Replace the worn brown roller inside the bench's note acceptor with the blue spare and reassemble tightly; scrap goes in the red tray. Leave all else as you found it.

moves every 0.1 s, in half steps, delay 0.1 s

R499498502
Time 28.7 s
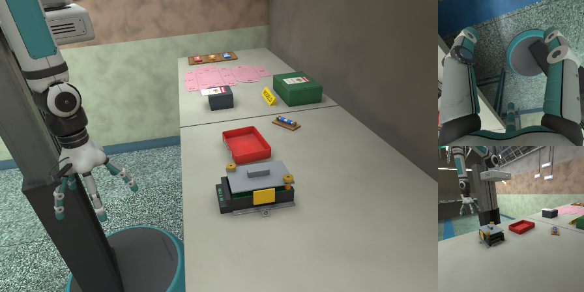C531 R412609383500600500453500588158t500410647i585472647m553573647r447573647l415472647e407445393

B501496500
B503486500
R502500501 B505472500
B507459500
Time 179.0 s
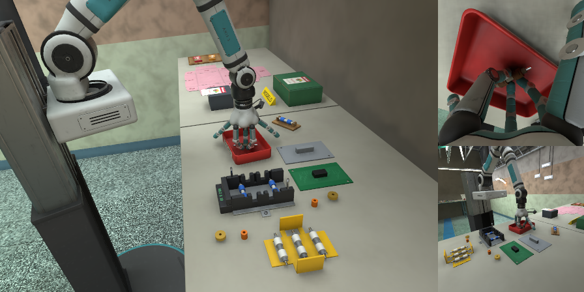C531 R509633468500600500488500401017t500488648i613464629m511515646r489515647l387463629e466479453

hold
R501498498
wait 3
Rt500504498m500500501r500500499
Rt500501500m500499500r500499500
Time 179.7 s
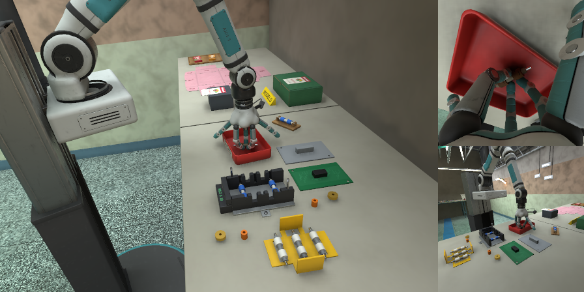C531 R510633467500600500488500401017t500488648i613464629m511515646r489515647l387463629e466479453

Rt500499500m500501500r500501500
Rm501500499r499500500
Rt500498500r499501500
Rm501501500
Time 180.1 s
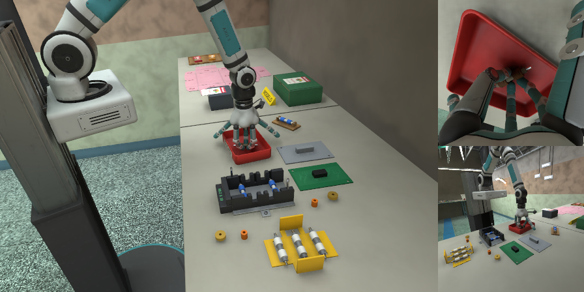C531 R509633467500600500488500401019t500487649i613464629m511516646r488516647l387463629e466479453

Rt500494499m503504500r497504500
Rt500489498m505507500r495506499
hold
Rm503504500r498503500
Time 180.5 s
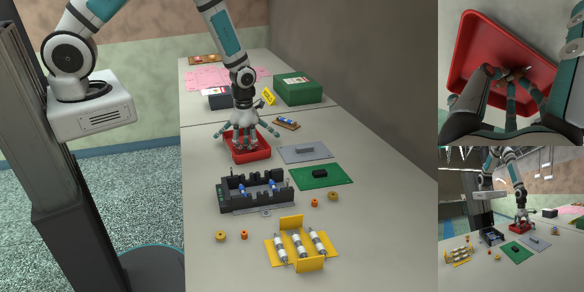C531 R509633468500600500488500401031t500480647i613464629m514520646r486520646l387463629e466479453

Rt500498500m501501500r500500501
Rm499499500
Rm499498500r502498500
Rm498498501
R499490497m498498501
R499472497m499498500
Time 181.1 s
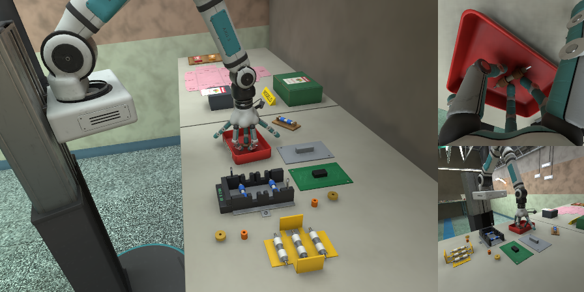C531 R509632467500600500488500401034t500476647i613464629m515521647r486520647l387463629e465478453

R498452499
R498438499
R506434505500492500500
R518440516499478502500
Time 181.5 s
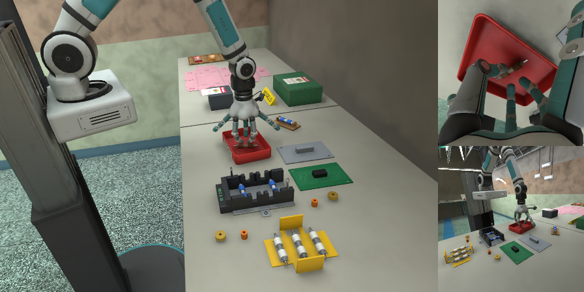C531 R509623467500600500488500401033t500476647i613464629m514519647r486520647l387463629e460473452

R534456529499454502500
R545478539500426500500
R552494548500408500500
R558500553500402500500
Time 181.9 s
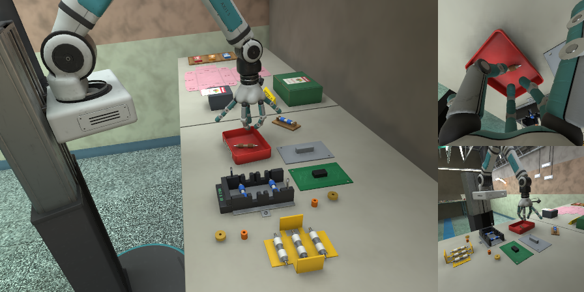C531 R518614475500600500531500405033t500476647i613464629m514519647r486520647l387463629e459472454

R561500555500400500500
R561498555502400501500
R561498555502402501500
R561500555501402498500
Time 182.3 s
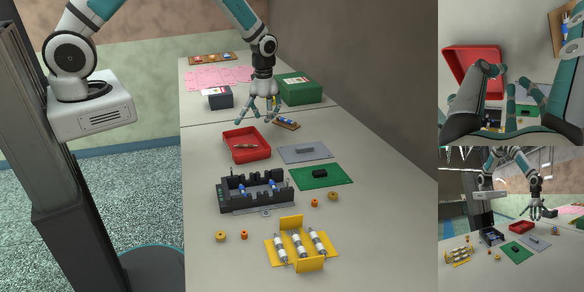C531 R530614486499600499583500444033t500476647i613464629m514519647r486520647l387463629e464479459

R561500555501400498500
R562498553501402498500
R555500549500402500500
R545502539500402500500
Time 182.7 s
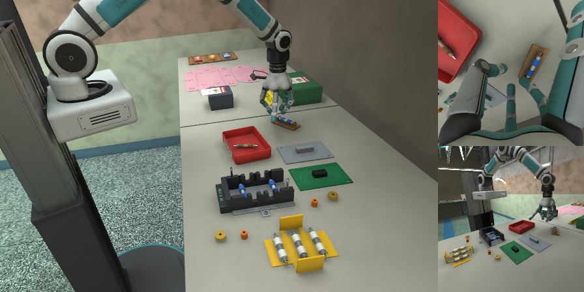C531 R544614498500600500599500514033t500476647i613464629m514519647r486520647l387463629e470490464

R536514530503424499500
R530532525503460499500
R520542517
R510538507501498498500
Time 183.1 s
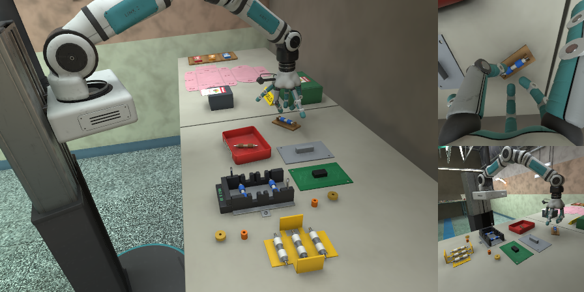C531 R553620506499600500577501564033t500476647i613464629m514519647r486520647l387463629e475505469

R502524501
hold
hold
hold
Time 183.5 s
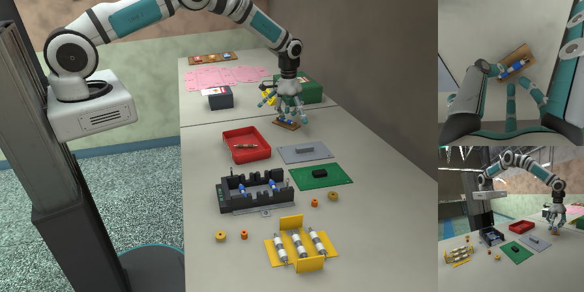C531 R554624507500600500577500564033t500476647i613464629m514519647r486520647l387463629e476507469

R496514498
R496530498
R496536498
R499528497
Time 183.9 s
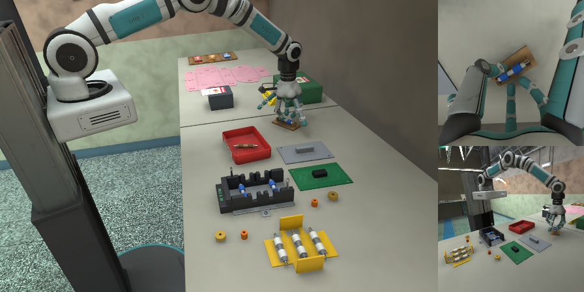C531 R553628507500600500577500564033t500476647i613464629m514519647r486520647l387463629e476509470

R499516497
hold
hold
Rt500503500m498498500r501498500
Rt500504500
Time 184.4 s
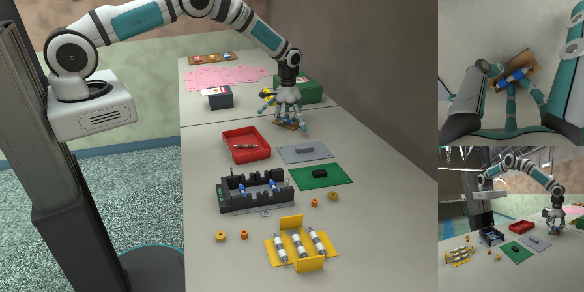C531 R553632507500600500577500564033t500476647i613464629m514519647r486520647l387463629e477512470

hold
Rt500504500m499498500r501498500
Rt500504500m499498500r501498500
Rt500504500m499498500r501498500
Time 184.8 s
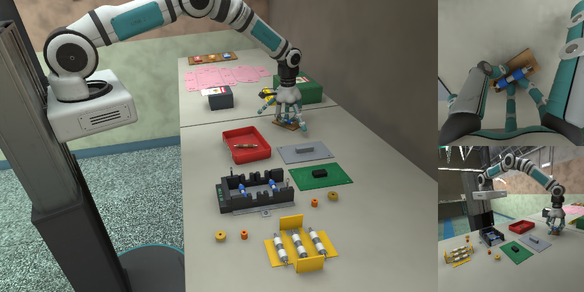C531 R553632507500600500577500564027t500480647i613464629m513517647r487518647l387463629e477512470

Rt500504500m499498500r501498500
Rt500504500r502498500
Rt500504500m499499500
Rt500504500
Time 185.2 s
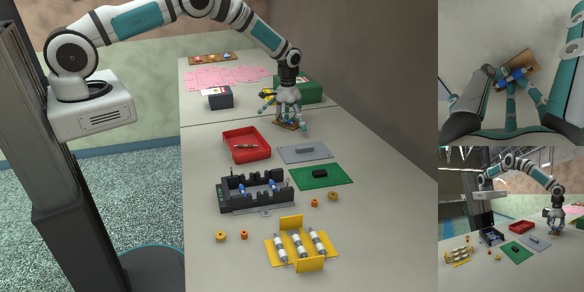C531 R553632507500600500577500564021t500485647i613464629m512515647r488516647l387463629e477512470

Rt500504500
hold
R498494499t500504499m499499499r501498499
R498480499t500504499m499498499
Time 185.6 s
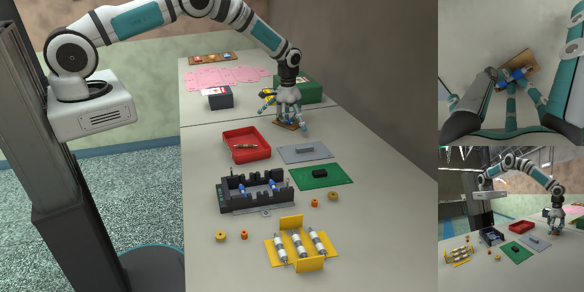C531 R553632507500600500577500564018t500488648i613464629m511516647r489516647l387463629e477512470

R498460495m498497499r501497499
R492444480t500505499
R483440459500502500500t500506497m499496499r500496498
R475454432500510500500t500509495
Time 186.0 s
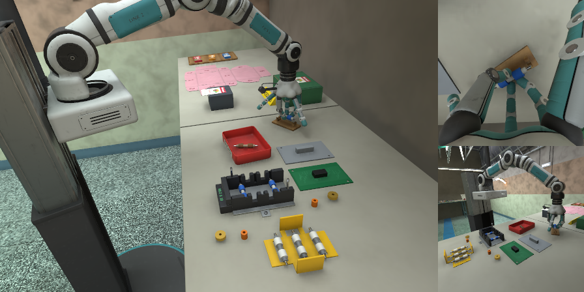C531 R553625506500600500577500564017t500489648i613464629m511516647r489516647l387463629e476506469

R466472410499516502500
R461484398499518502500
R460484395500516500500t500509495m500498499r501498499
R460484395500516500500m501497499r502497499
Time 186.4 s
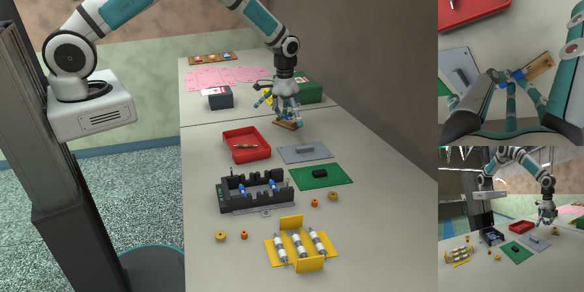C531 R546618488500600500583500556017t500491647i613464629m511516648r488516647l387463629e472491460

R460484395499516502500t500509495m502496499r501497499
R462486396499516502500t500509494m501495498r500495499
R461486398498516499500m500494498
R459484397498516499500r500494498
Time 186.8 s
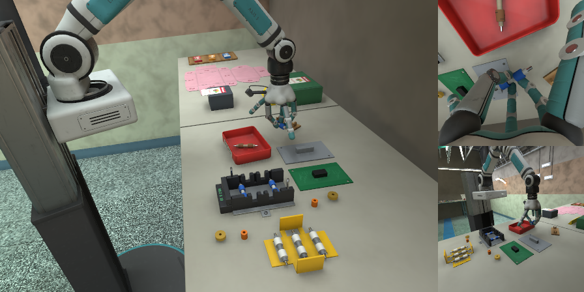C531 R537614463500600500590500544018t500493646i613464629m512518648r489519648l387463629e466477446

R459484397499516502500
R461484398499516502500
R461486398500516500500
R459486397500516500500
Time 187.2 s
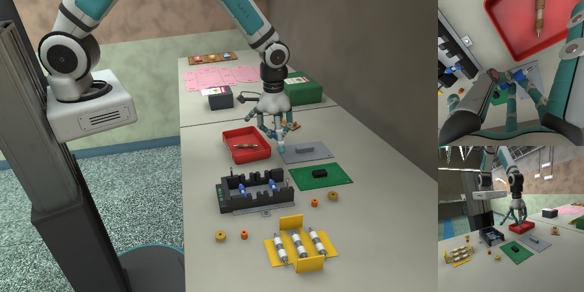C531 R529612444500600500594500535018t500493645i613464629m512518648r489519648l387463629e463472438

R459484397499516502500
R461484398497514501500
R460488400498514499500
R462500405500516500500
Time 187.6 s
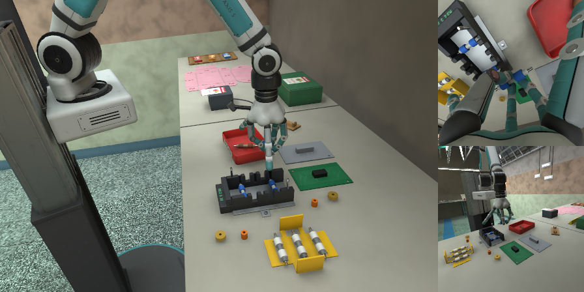C531 R521609421500600500597500523017t500493645i613464629m512518648r489519648l387463629e457467427

R467518417499514502500
R481544447497508501500
R491560479
R497554496
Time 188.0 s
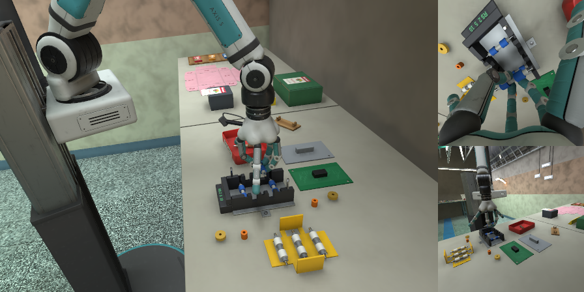C531 R514613404500600500599500514017t500493645i613464629m512518648r489519648l387463629e457468418

R498536499500500500500
R497516501
hold
R497498501
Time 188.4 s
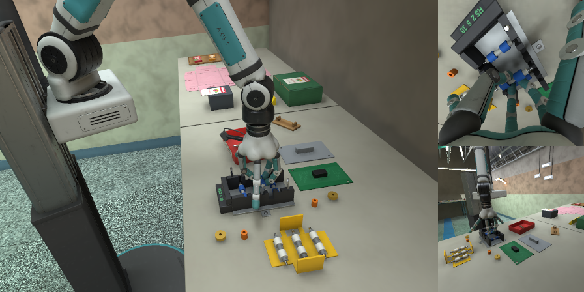C531 R514622404500600500599500514017t500493645i613464629m512518648r489519648l387463629e462473417

hold
R498500499
R493506501500504500500
R490514502503506499500
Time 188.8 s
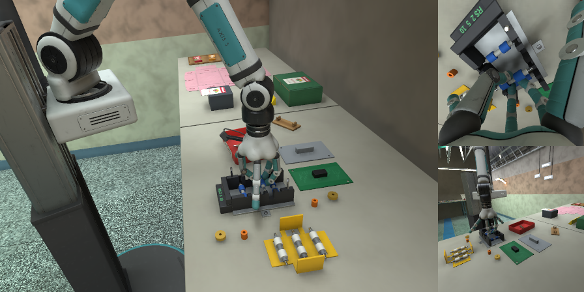C531 R514622404500600500599500514017t500493645i613464629m512518648r489519648l387463629e462473417

R491518500503504499500
R496522500
R497522501
R497522501
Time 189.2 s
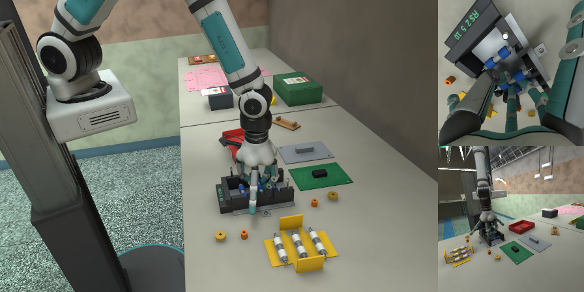C531 R513627404500600501599500511017t500493645i613464629m512518648r489519648l387463629e464475416

R498520499
R498516499
R498510499
hold
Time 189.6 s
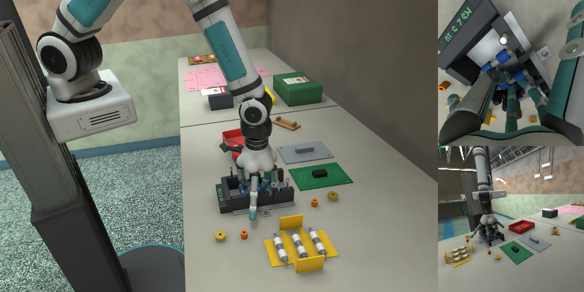C531 R513632404500600501599500511017t500493645i613464629m512518648r489519648l387463629e466478415

hold
hold
Rt500497500m502501500r497500500
hold
Rt500497500
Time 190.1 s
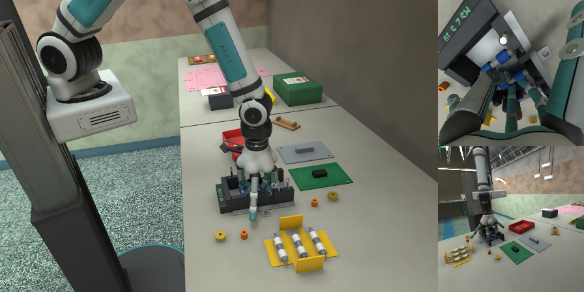C531 R513632404500600501599500511018t500493645i613464629m512518648r489519648l387463629e467479415

Rt500497500r498500500
Rt500497500m501500500r498500500
Rt500497500r498500500
Rt500497500
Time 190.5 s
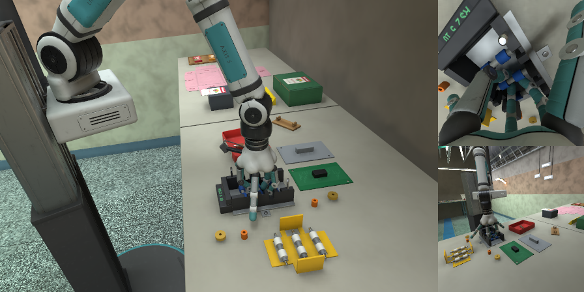C531 R513632404500600501599500511023t500488645i613464629m514519648r487519648l387463629e467479415

Rt500497500
Rt500497500r497500500
hold
Rt500498500
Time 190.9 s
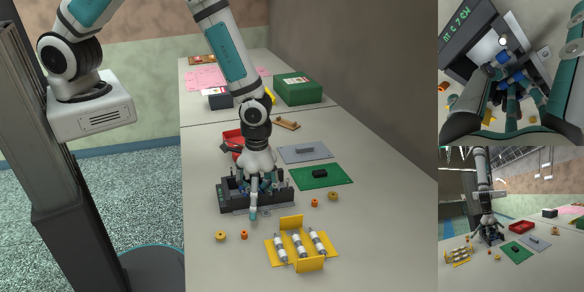C531 R513632404500600501599500511026t500485645i613464629m514519648r487519648l387463629e467479415

Rt500499500
hold
R498496499
R498484499
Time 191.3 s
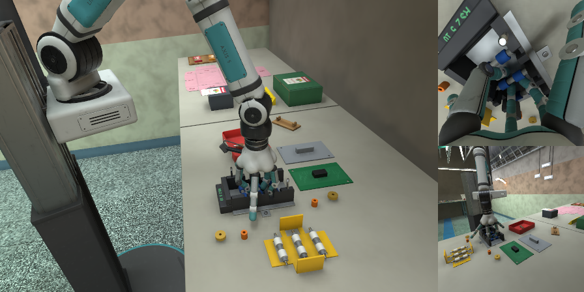C531 R513632404500600501599500511027t500483645i613464629m514519648r487520648l387463629e467479415

R498470499r497500500
R496458500
R496452500t500499501
R497458501t500498501
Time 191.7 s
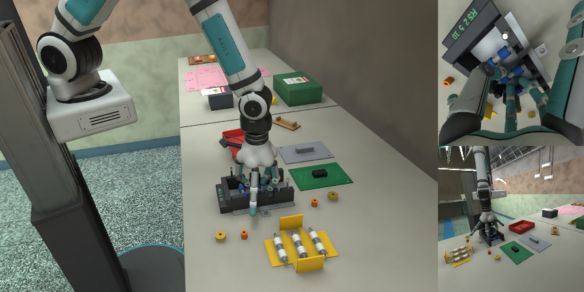C531 R513626404500600501599500511028t500483645i613464629m514519648r484519648l387463629e464475416

R497470501t500497501
R500484500
hold
hold
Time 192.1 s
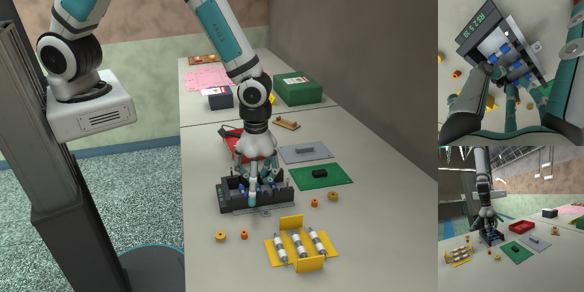C531 R513620404500600501599500511030t500481646i613464629m514519648r484520648l387463629e460471417

hold
R498492499t500497500m499499498r503499499
R499484497t500494500m501502498r501502499
R502480492500498500500t500491500m504505499r498504499
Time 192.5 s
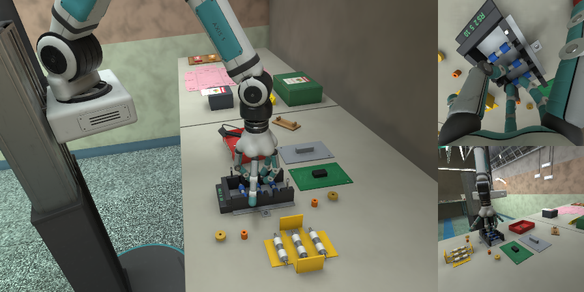C531 R513619404500600501599500511030t500479646i613464629m514519647r485519647l387463629e460471417

R506480485500494500500t500489500m506508500r495507499
R508486480500484500500t500488500m507510500r493509500
R511492474500474500500t500488500m507510500r493510500
R515494467500470500500t500489500m507510500r493510500
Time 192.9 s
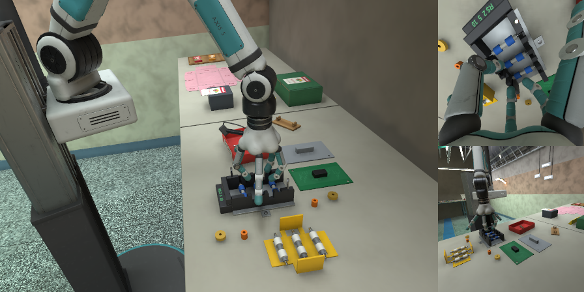C531 R515615400500600501598500520051t500466646i613464629m519527646r480527646l387463629e458470416

R518492462498468499500t500489500m507510500r493510500
R521492457498464499500t500489500m507510500r493510500
R522492453500462500500t500488500m507510500r493510500
R523492451500460500500t500488500m507510500r493510500
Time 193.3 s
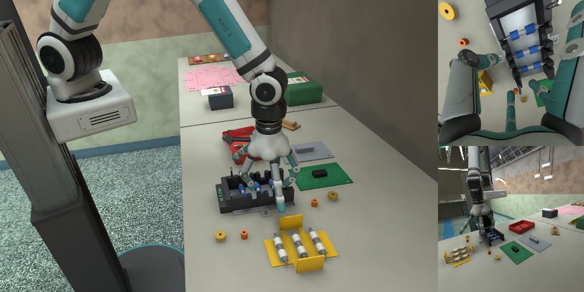C531 R519614391500600501590500544079t500452647i613464629m528538647r472538647l387463629e459472412

R524492450498460499500t500488500m507510500r493510500
R526492450498460499500t500489500m507510500r493510500
R525492452500460500500t500489500m507510500r493510500
R524492450501460498500t500489500m507510500r493510500
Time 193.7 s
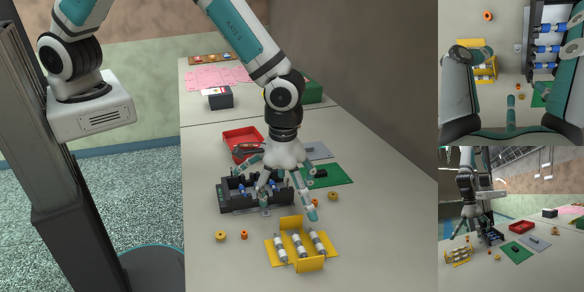C531 R526613379499600501570500572110t500436647i613464629m537551647r463551647l387463629e462476406

R524492450499460497500t500488500m508510500r493510500
R524490450498460499500t500488500m507510500r493510500
R523492451498460499500m505507500
R522494455498460499500r497504500
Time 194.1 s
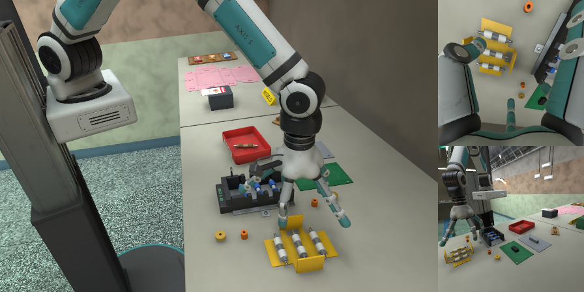C531 R532611368500600500545500590138t500422647i613464629m545562647r455562647l387463629e463481401

R520496461498460499500
R518500466500466500500
R513508471500472500500
R508518480
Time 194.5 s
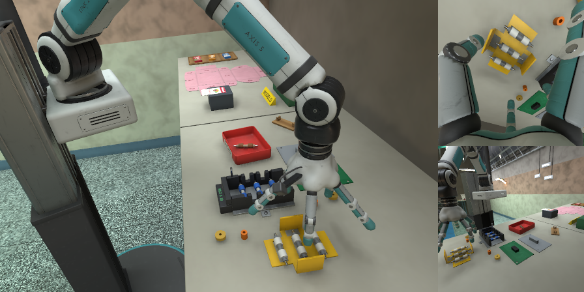C531 R536612360499600500520500598141t500421647i613464629m546563647r454563647l387463629e466486397

R505524487499496497500
R502524492
R500522496
R498516499500500500500
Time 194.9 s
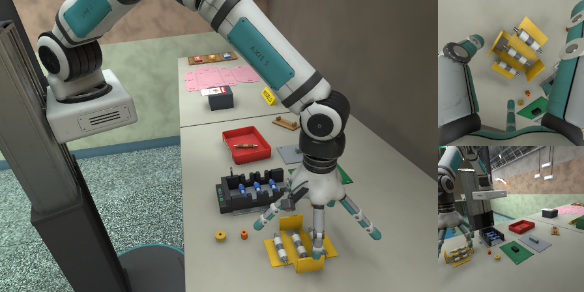C531 R537617358500600500518500598141t500421647i613464629m546563647r454563647l387463629e467490396

R497510501
R497504501
hold
R497498501
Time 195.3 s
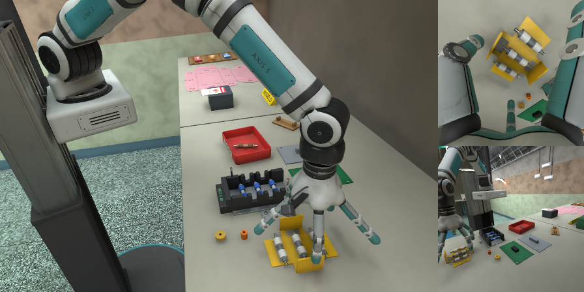C531 R537620358500600500518500598141t500421647i613464629m546563647r454563647l387463629e468492395

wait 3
R496496503
hold
R496498503
hold
hold
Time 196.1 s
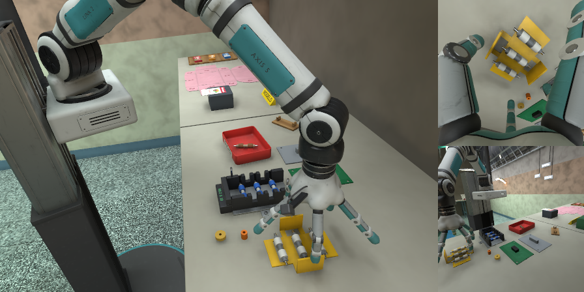C531 R537620358500600500518500598141t500421647i613464629m546563647r454563647l387463629e468492395

hold
R498514499
R498530499
R497534501
R497526501
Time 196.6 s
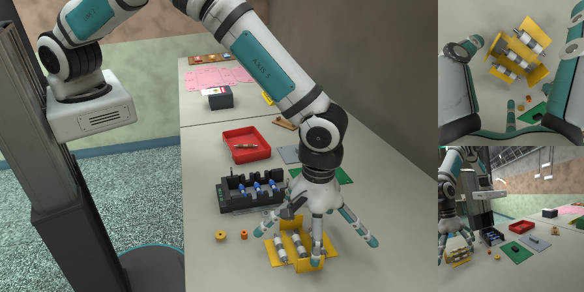C531 R537624358500600500518500598141t500421647i613464629m546563647r454563647l387463629e470495394

R497514501
hold
hold
Rt500503500m500499500r500499500
Rt500507500m498496500r502496500
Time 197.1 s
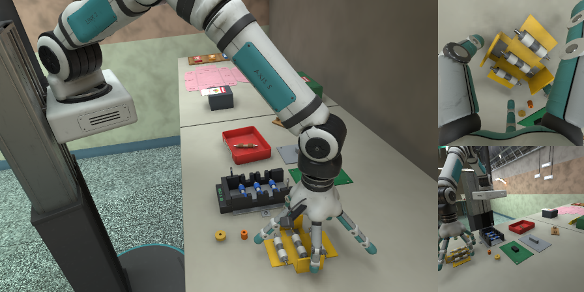C531 R537627358500600500518500598141t500421647i613464629m546563647r454563647l387463629e470496394

Rt500510500m496494500r504494500
Rt500511500m494492500r506492500
Rm493491500r507491500
Rt500503500m497497500r507491500
